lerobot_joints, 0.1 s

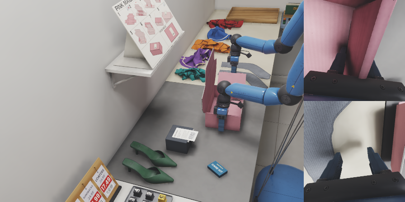R joints 29 16 71 11 -94 -33, 470 -387 55, -1 23 -97, -7 97 23, 60. L joints -18 6 78 -10 -89 22, 444 135 20, -1 19 -98, -6 98 19, 38. Torso joints 819. Base. Camera 227 1423 1076, 35 -75 -56, -93 -37 -9
{"right_j1.pos": 29.1, "right_j2.pos": 16.3, "right_j3.pos": 70.6, "right_j4.pos": 10.9, "right_j5.pos": -94.0, "right_j6.pos": -33.0, "right_grip.pos": 64, "left_j1.pos": -18.4, "left_j2.pos": 6.2, "left_j3.pos": 78.1, "left_j4.pos": -10.2, "left_j5.pos": -88.6, "left_j6.pos": 22.2, "left_grip.pos": 40, "t1.pos": 819.1, "forward.pos": 0.0, "left.pos": 0.0, "turn_left.pos": 0.0}

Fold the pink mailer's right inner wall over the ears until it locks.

{"right_j1.pos": 28.6, "right_j2.pos": 16.7, "right_j3.pos": 68.5, "right_j4.pos": 10.2, "right_j5.pos": -91.9, "right_j6.pos": -32.5, "right_grip.pos": 64, "left_j1.pos": -18.1, "left_j2.pos": 6.7, "left_j3.pos": 75.3, "left_j4.pos": -10.4, "left_j5.pos": -86.8, "left_j6.pos": 22.5, "left_grip.pos": 40, "t1.pos": 818.1, "forward.pos": -0.1, "left.pos": -0.1, "turn_left.pos": 0.0}
